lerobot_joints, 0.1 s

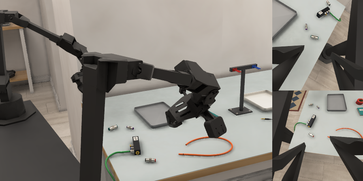R joints 13 10 102 46 65 74, 438 -246 979, 0 66 -75, 99 13 11, 57. L joints 19 5 119 46 52 89, 377 237 923, 0 -60 -80, -99 -11 8, 62. Camera -101 -1000 1423, 44 83 -35, 87 -49 -6
{"right_j1.pos": 13.2, "right_j2.pos": 10.0, "right_j3.pos": 102.3, "right_j4.pos": 45.5, "right_j5.pos": 64.9, "right_j6.pos": 74.3, "right_grip.pos": 87, "left_j1.pos": 19.3, "left_j2.pos": 5.1, "left_j3.pos": 118.8, "left_j4.pos": 45.9, "left_j5.pos": 52.1, "left_j6.pos": 89.3, "left_grip.pos": 94}

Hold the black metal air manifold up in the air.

{"right_j1.pos": 14.6, "right_j2.pos": 16.8, "right_j3.pos": 93.3, "right_j4.pos": 38.3, "right_j5.pos": 68.6, "right_j6.pos": 73.6, "right_grip.pos": 78, "left_j1.pos": 24.8, "left_j2.pos": 13.7, "left_j3.pos": 106.6, "left_j4.pos": 43.7, "left_j5.pos": 56.4, "left_j6.pos": 91.0, "left_grip.pos": 90}
